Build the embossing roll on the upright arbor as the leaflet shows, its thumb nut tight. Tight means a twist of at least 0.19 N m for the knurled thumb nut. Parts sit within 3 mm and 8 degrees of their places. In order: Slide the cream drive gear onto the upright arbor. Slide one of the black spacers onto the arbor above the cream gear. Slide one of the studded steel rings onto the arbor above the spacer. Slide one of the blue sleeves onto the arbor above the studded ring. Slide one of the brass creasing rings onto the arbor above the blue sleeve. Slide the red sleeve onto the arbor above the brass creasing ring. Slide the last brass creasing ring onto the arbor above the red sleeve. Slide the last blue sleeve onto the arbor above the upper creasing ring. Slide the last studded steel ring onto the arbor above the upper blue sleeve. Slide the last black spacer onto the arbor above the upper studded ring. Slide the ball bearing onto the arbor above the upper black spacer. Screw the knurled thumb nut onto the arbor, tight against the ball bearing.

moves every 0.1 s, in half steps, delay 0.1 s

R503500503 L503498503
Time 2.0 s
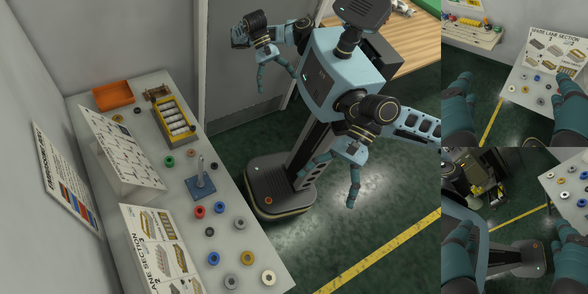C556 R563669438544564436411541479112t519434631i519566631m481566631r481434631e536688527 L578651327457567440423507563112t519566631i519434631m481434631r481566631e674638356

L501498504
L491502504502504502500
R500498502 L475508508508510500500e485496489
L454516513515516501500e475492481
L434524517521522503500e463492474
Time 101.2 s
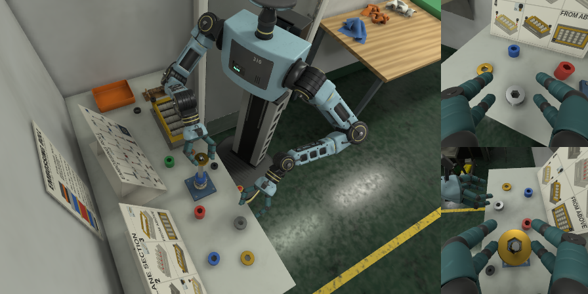C556 R499715382532571437411501455047t519468631i519531631m481532631r481468631e463714481 L548750349448556435422500563059t519538631i519462631m481463631r481537631e645707416

hold
Rr500534488
R505498497500498500500
hold
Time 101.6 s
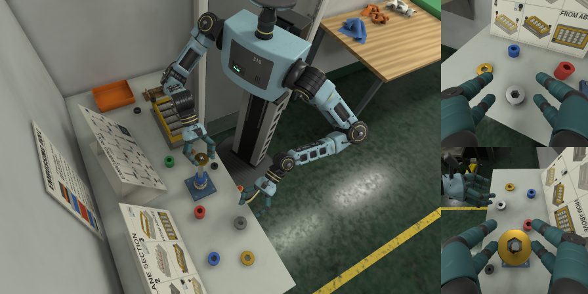C556 R499715382535570438412501452047t519468631i519531631m481532631r481468631e463714481 L548750349448556435422500563059t519538631i519462631m481463631r481537631e645707416

hold
hold
R508502498
R510504498498498500500
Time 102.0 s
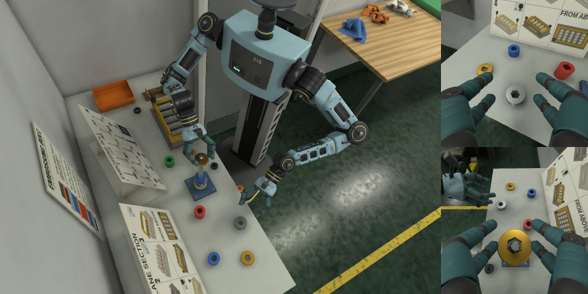C556 R499716382535571438413501451047t519468631i519531631m481532631r481468631e463714481 L548750349448556435422500563059t519538631i519462631m481463631r481537631e645707416

R510508498r500535488
R509510496
hold
R504498499500500500500
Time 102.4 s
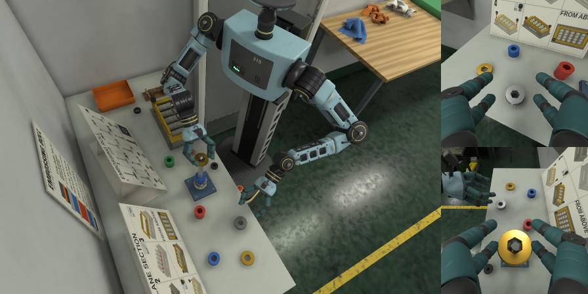C556 R499716382535570438413499451047t519468631i519531631m481533631r481468631e463714481 L548750349448556435422500563059t519538631i519462631m481463631r481537631e645707416

hold
hold
hold
hold
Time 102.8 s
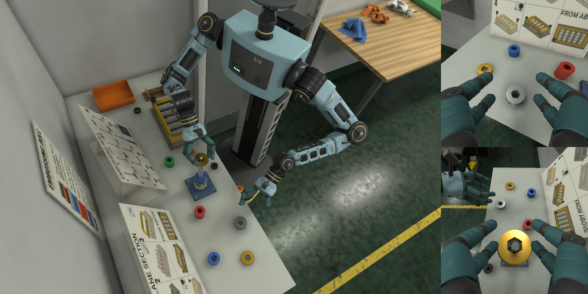C556 R499716382534571438413499451047t519468631i519531631m481532631r481468631e463714481 L548750349448556435422500563059t519538631i519462631m481463631r481537631e645707416

hold
R504500499500504498500r500535487
R504498499500508498500
R506498499500510500500r500536487
R506498501500512500500
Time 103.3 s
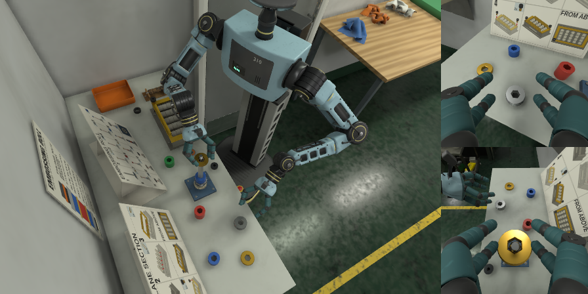C556 R499716382533571437411500454047t519468631i519531631m481532631r481468631e463714481 L548750349448556435422500563059t519538631i519462631m481463631r481537631e645707416

R506498501500512498500
R506498501500512498500
R506498501500510498500
R506498501500510498500
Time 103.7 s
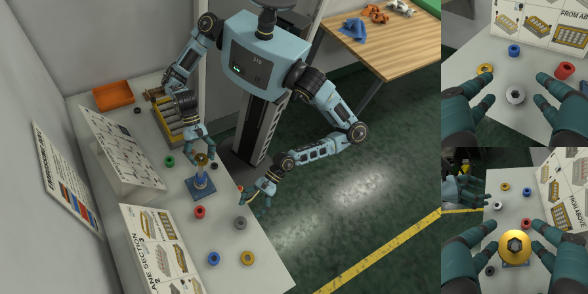C556 R499716382528571435408500460047t519468631i519531631m481533631r481468631e464715481 L548750349448556435422500563059t519538631i519462631m481463631r481537631e645707416

hold
R508498500498504500500
Rr500536487
hold
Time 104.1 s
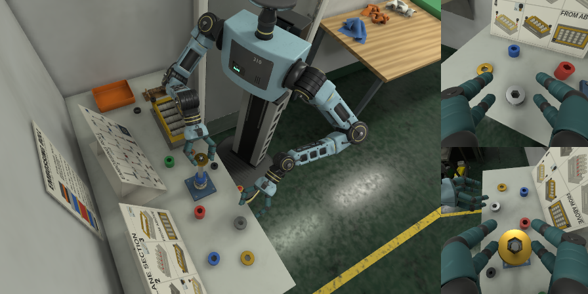C556 R499716382526571434407500463047t519468631i519531631m481533631r481468631e464715481 L548750349448556435422500563059t519538631i519462631m481463631r481537631e645707416

R506498501500500498500
hold
hold
hold
R508502500
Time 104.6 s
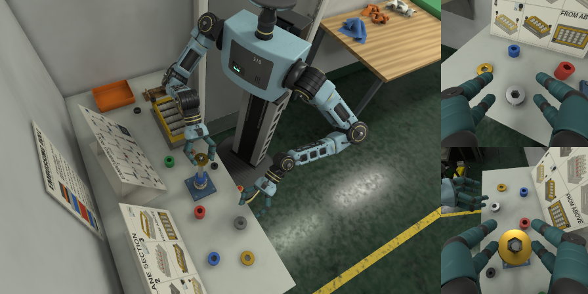C556 R499716382526571434407500463047t519468631i519531631m481533631r481468631e464715481 L548750349448556435422500563059t519538631i519462631m481463631r481537631e645707416

R510504500
R510508500r500537487
R510508498
R502498502500500500500r500536487
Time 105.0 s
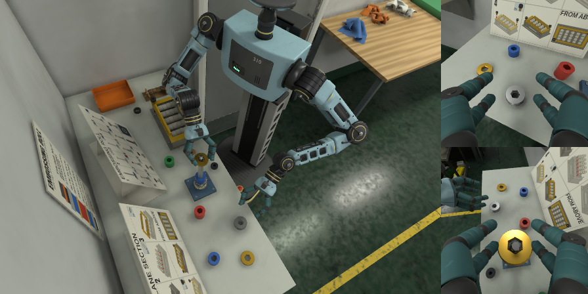C556 R499716382526570434407500463047t519468631i519531631m481533631r481469631e464715481 L548750349448556435422500563059t519538631i519462631m481463631r481537631e645707416

R502498500
hold
hold
hold
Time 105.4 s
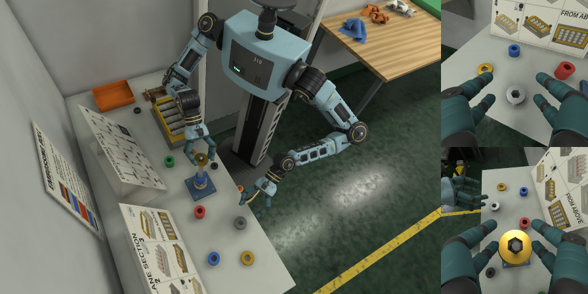C556 R499716382525571434407499463047t519468631i519531631m481533631r481469631e464715481 L548750349448556435422500563059t519538631i519462631m481463631r481537631e645707416

hold
R504500501500504500500
R502500502500508500500
R502498502500510498500
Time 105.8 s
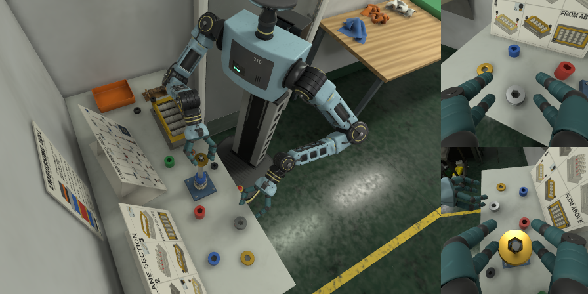C556 R499716382524571434406499465047t519468631i519531631m481533631r481469631e464715481 L548750349448556435422500563059t519538631i519462631m481463631r481537631e645707416

R502498502498512498500
R504498501498512498500
R504500501500512500500
R504500501500510500500
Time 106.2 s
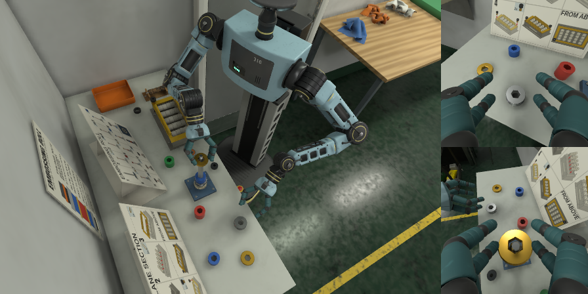C556 R499716382519571432404499472047t519468631i519531631m481533631r481469631e465716481 L548750349448556435422500563059t519538631i519462631m481463631r481537631e645707416

R502500502500512500500
R502498502500512498500
R502498502500512498500
R502498502500512498500
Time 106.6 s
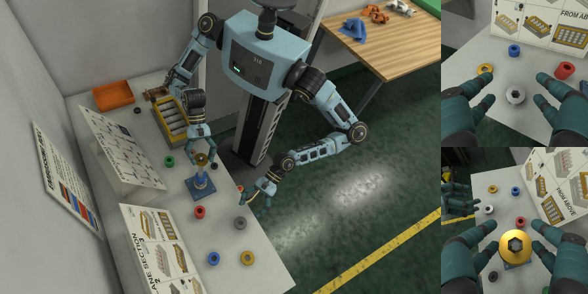C556 R498716382515571431402500479047t519468631i519531631m481533631r481469631e466717481 L548750349448556435422500563059t519538631i519462631m481463631r481537631e645707416

R504500501500510500500
R504500501500510500500
R505498503500512500500r500535488
R502498502500512500500
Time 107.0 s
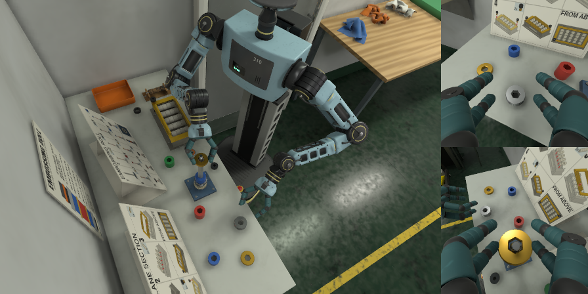C556 R498716382510571430401499485047t519468631i519531631m481533631r481469631e468717480 L548750349448556435422500563059t519538631i519462631m481463631r481537631e645707416

R502498502500512498500
R502500502500512498500
R502500502500512498500
R502498502500512500500
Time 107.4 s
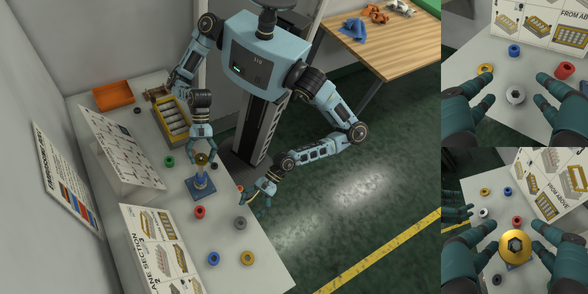C556 R498716382505571430400500493047t519468631i519531631m481533631r481469631e469718480 L548750349448556435422500563059t519538631i519462631m481463631r481537631e645707416

R502498502500510500500
R504498501498510500500
R502498502498512500500
R502498502500512500500
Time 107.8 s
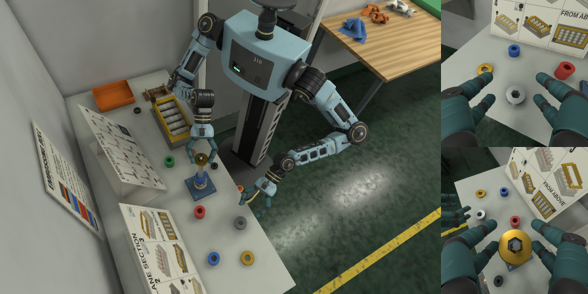C556 R498716382500571429400500499047t519468631i519531631m481533631r481469631e470718479 L548750349448556435422500563059t519538631i519462631m481463631r481537631e645707416

R502498502500512500500
R502498502500512498500
R502498502500512498500
R502498502500512498500
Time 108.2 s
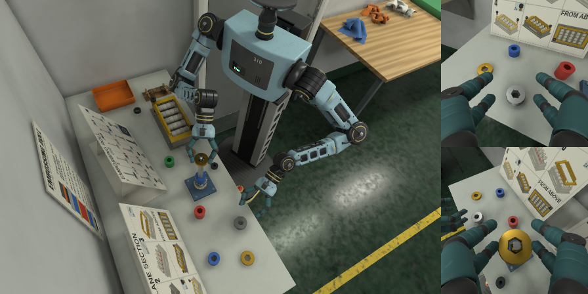C556 R498716382495571429400500507047t519468631i519531631m481533631r481468631e472718478 L548750349448556435422500563059t519538631i519462631m481463631r481537631e645707416

R502498502500512500500
R502498502500512500500
R502498502500510500500
R502498502500512500500
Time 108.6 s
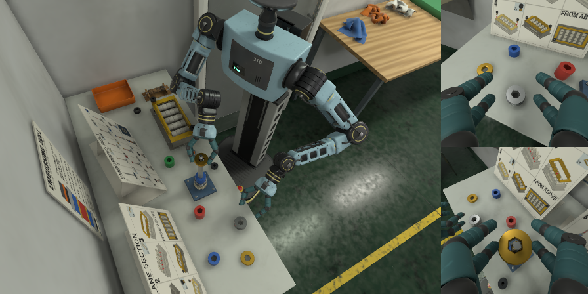C556 R498716382490571430401500514047t519468631i519531631m481533631r481469631e473718477 L548750349448556435422500563059t519538631i519462631m481463631r481537631e645707416

R502500502500512500500
R502500502498512498500
R502500502500512498500
R502498502500512498500
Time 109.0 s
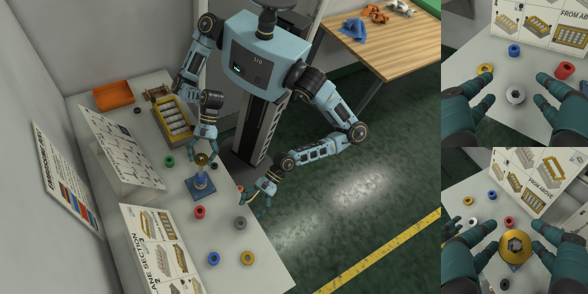C556 R498716382485571431402500521047t519468631i519531631m481533631r481469631e475719476 L548750349448556435422500563059t519538631i519462631m481463631r481537631e645707416

R502498502500512500500r500535487
R502498502500512500500e502496491
R502500502500512500500
R502500502500510498500
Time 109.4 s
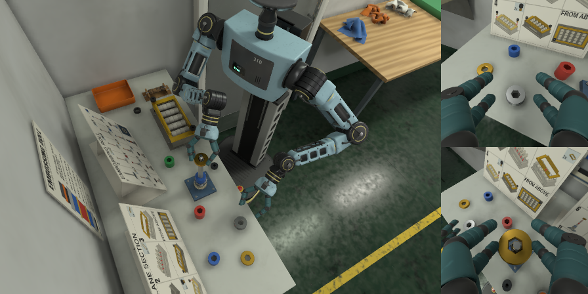C556 R497716382480571432404500528047t519468631i519531631m481533631r481469631e476718474 L548751349448556435422500563059t519538631i519462631m481463631r481537631e645707415

R502498502500510498500
R504498501500512498500
R504498501500512500500
R504500501498512500500r500534487
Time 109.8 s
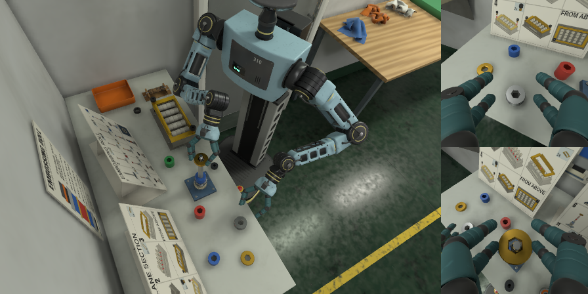C556 R497716382476571434406500534047t519468631i519531631m481533631r481469631e477718473 L548750349448556435422500563059t519538631i519462631m481463631r481537631e645707415

R504500501500510500500
R504500501500508498500
hold
Rr500534488
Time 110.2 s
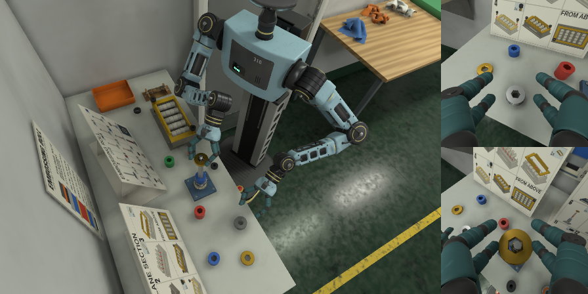C556 R497716382473571435408500538047t519468631i519531631m481534632r481469631e478718472 L548750349448556435422500563059t519538631i519462631m481463631r481537631e645707415

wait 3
R504504501
R504508501r500533488
R504510501
R504512501
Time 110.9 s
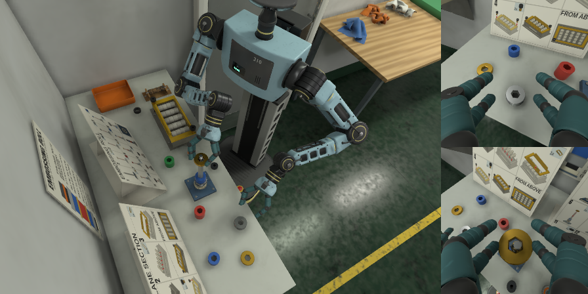C556 R497716382473571435408500538047t519468631i519531631m481534631r481469631e478718473 L548750349448556435422500563059t519538631i519462631m481463631r481537631e645707415

R502498502500500500500
hold
hold
hold
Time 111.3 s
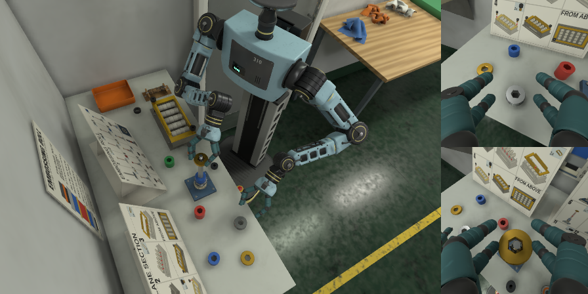C556 R497716382472571435408499538047t519468631i519531631m481534632r481469631e478718472 L548751349448556436422500563059t519538631i519462631m481463631r481537631e645707415

hold
hold
R504496501498498498500
R504494501498494498500r500533489
R504494501500492498500
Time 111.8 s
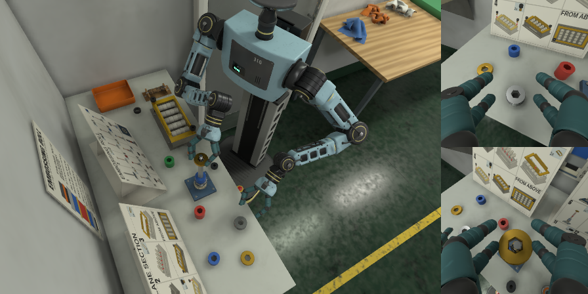C556 R497716382473571434407500538047t519468631i519531631m481534632r481469631e478718473 L548750349448556435422500563059t519538631i519462631m481463631r481537631e645707415

R502496502500490498500
R502496502500488498500
R502496502498488500500
R502496502498488500500r500533489
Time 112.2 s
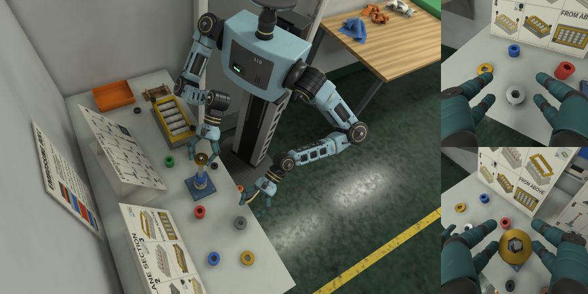C556 R498715382478571433405500532047t519468631i519531631m481533631r481469631e477718474 L548750349448556436422500563059t519538631i519462631m481463631r481537631e645707415

R502496502498488500500
R500496502500488498500
R500496502500488498500
R500496502500490498500
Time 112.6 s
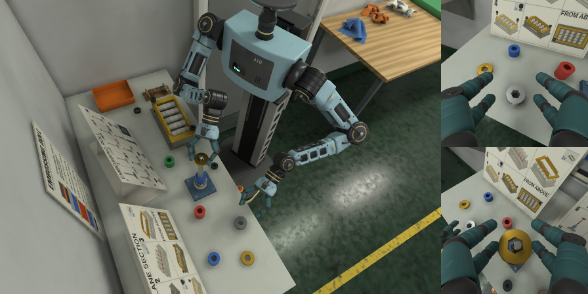C556 R498715382483571431403500525047t519468631i519531631m481533631r481469631e475718475 L548750349448556436422500563059t519538631i519462631m481463631r481537631e645707415

R501496504498490500500r500533489
R501496504498488500500
R501496504500488500500
R500498502500488498500
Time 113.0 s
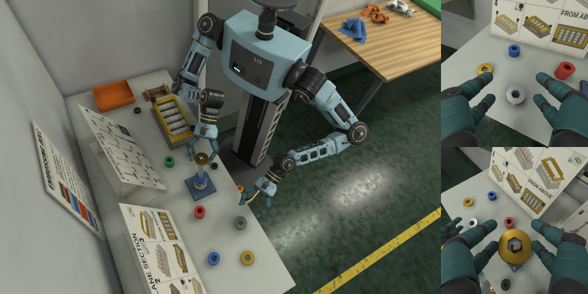C556 R498715382487570430402500518047t519468631i519531631m481533632r481468631e474719477 L548751349448556436422500563059t519538631i519462631m481463631r481537631e645707415

R501498504500488498500
R501498504500490500500r500533488
R501498504500490500500
R500496502500490500500
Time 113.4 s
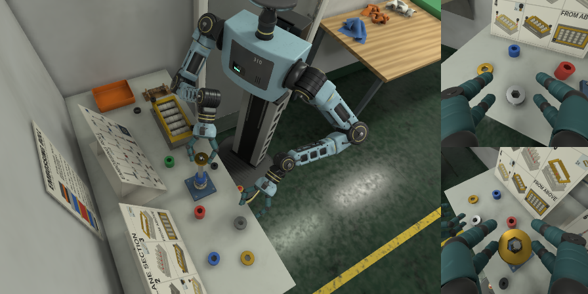C556 R498715382493570429401500511047t519468631i519531631m481533632r481468631e473719477 L548751349448556436422500563059t519538631i519462631m481463631r481537631e645707416

R501496504500488500500
R501496504498488500500
R501498504498490498500
R501498504500494498500
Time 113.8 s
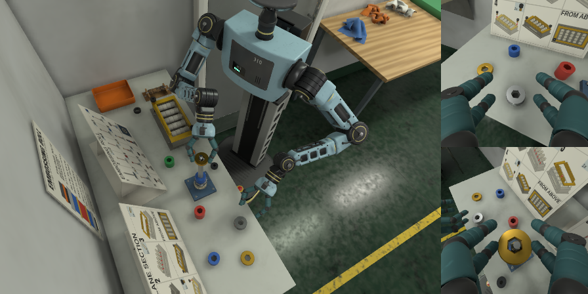C556 R498715382497570429400500504047t519468631i519531631m481533632r481468631e471719479 L548751349448556436422500563059t519538631i519462631m481463631r481537631e645707416

hold
R500498502500498500500
hold
hold
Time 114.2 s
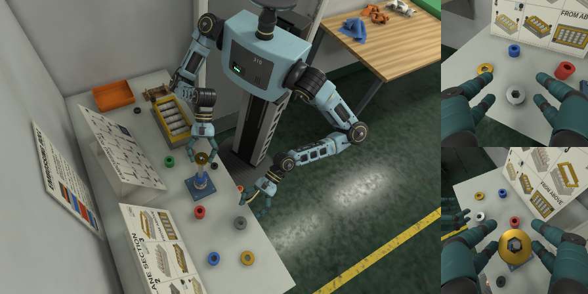C556 R498715382499570429400501501047t519468631i519531631m481533632r481468631e471719479 L548751349448556436422500563059t519538631i519462631m481463631r481537631e645707416

hold
R497498505r500534487
R495500505500500502500
R495504505
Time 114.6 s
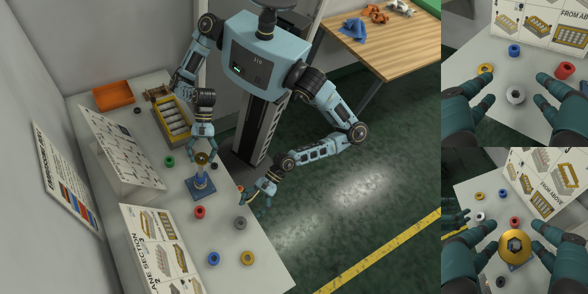C556 R498715382500570429400501501047t519468631i519531631m481532632r481467631e471719479 L548751349448556436422500563059t519538631i519462631m481463631r481537631e645707416

R499508504
R499510504m500461485r500535487
R499510504e495498503
hold
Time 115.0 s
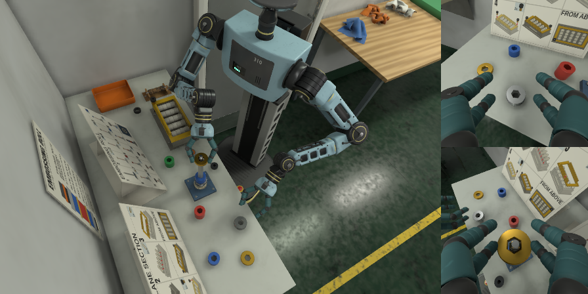C556 R497716382499570429400500501047t519468631i519531631m481532632r481467631e471719480 L548751349448556436422500563059t519538631i519462631m481463631r481537631e645707415

Rm500462485r500535487
Rr500536487
hold
hold
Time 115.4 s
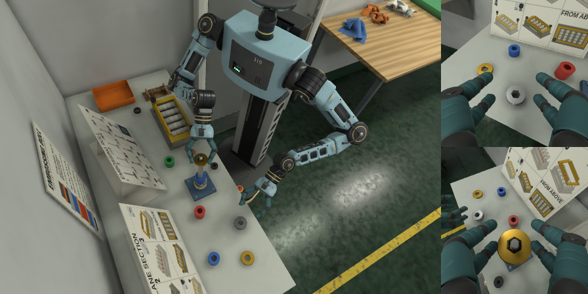C556 R497717382499570429400500501047t519468631i519531631m481532632r481467631e470719480 L548751349448556436422500563059t519538631i519462631m481463631r481537631e645707416

R501510504498500498500t500498500i500502500m500464486r500534488
R501524504494500499500
R499538506484500500500i500502500m500465486
R500546508473500500500m500465487
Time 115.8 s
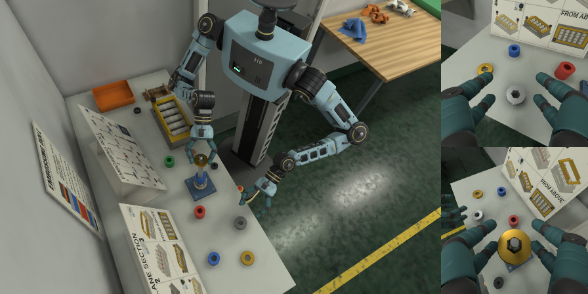C556 R497720383499569427400500501049t519467631i519532631m481532632r481467631e470721484 L548751349448556436422500563059t519538631i519462631m481463631r481537631e645707415

R500546508471500500500
R502542508475500500500m500466487
R501548506484500500500r500533488
R501558504m500467487
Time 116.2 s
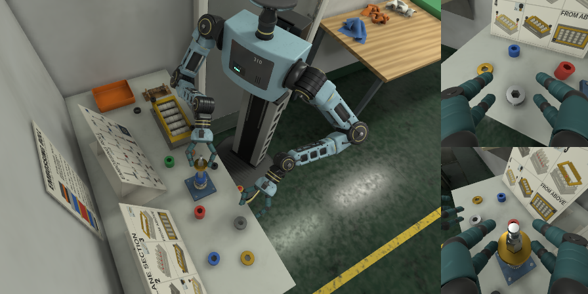C556 R497728383499557418400500501050t519466631i519533631m481532631r481467631e471726495 L548750349448556436422500563059t519538631i519462631m481463631r481537631e645707415

R501576504e507512531
R501586504m500467488e509510529
R501582504
R499562504r500532489
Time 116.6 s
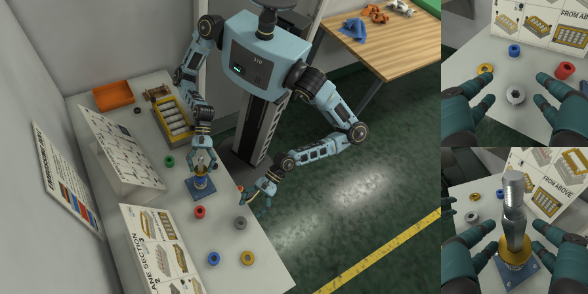C556 R497742383499555416400500501050t519466631i519533631m481533631r481468631e473728500 L548751349448556436422500563059t519538631i519462631m481463631r481537631e645707415

R501536504
Rr500531489
hold
hold
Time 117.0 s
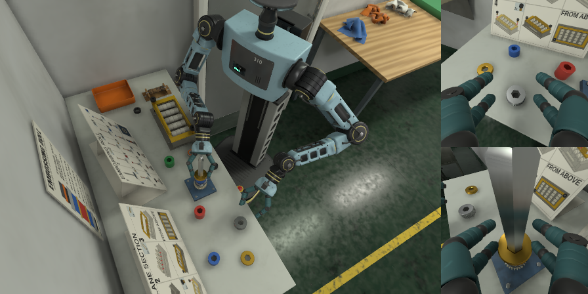C556 R498748383499555416400500501050t519466631i519533631m481533631r481468631e474729502 L548751349448556436422500563059t519538631i519462631m481463631r481537631e645707415

Rm500467489r500531490
Rr500530490
R499498504m500468489
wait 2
R499498504t500490500i500510500m500477493r500520495 Lt500501500m500499501r500501500
Rm500479494r500518495
Rm500481495r500517496
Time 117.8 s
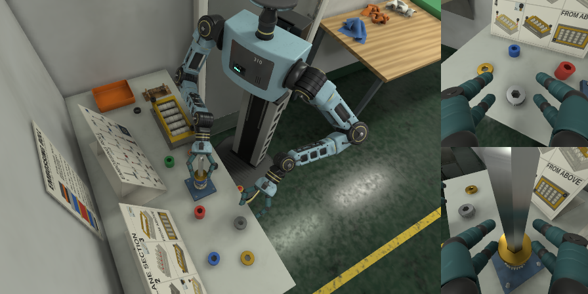C556 R497748383499555416400500501059t519462631i519537631m481533631r481467631e474729502 L548751349448556436422500563060t519538631i519462631m481462631r481538631e645707416

Rm500482496r500515497
Rm500485496r500514497
Rm500486497r500512498
Rm500488497r500510498
Rm500490498r500509499
Rm500492499r500507499
Rm500494499r500505499
Rm500496499r500504500
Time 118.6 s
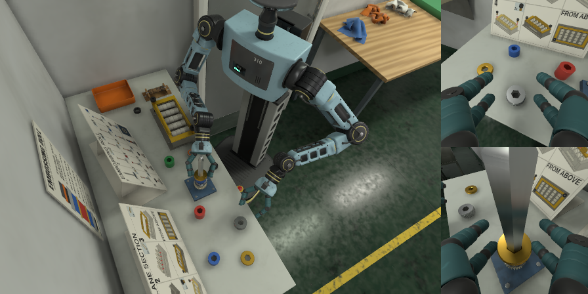C556 R497748383499555416400500501070t519457631i519543631m481533631r481466631e474729502 L548751349448556436422500563060t519538631i519462631m481462631r481538631e645707416

Rm500497500r500502500
Rm500499500r500501500
Rm500501500r500499500
Rm500502500r500497500
Rm500503500r500496500
Rm500505500r500494500
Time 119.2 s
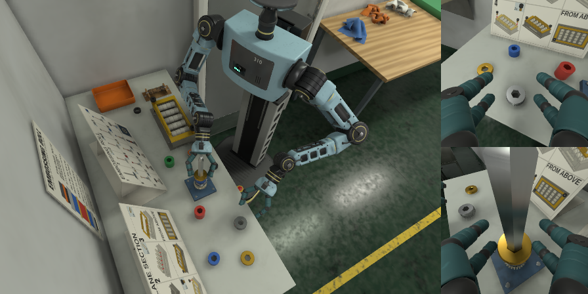C556 R497748384499555416400500501070t519457631i519543631m481535631r481464631e474729502 L548751349448556436422500563060t519538631i519462631m481462631r481538631e645707415

Rm500506500r500494500
Rm500506500
Rr500497500
hold
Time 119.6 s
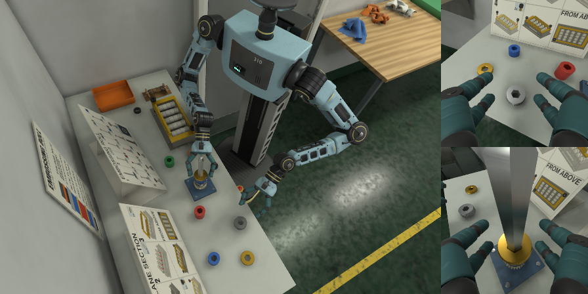C556 R497748384499555416400500501070t519457631i519543631m481542631r481458631e474729502 L548751349448556436422500563060t519538631i519462631m481462631r481538631e645707415

hold
hold
R499498504
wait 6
R501498504
hold
hold
hold
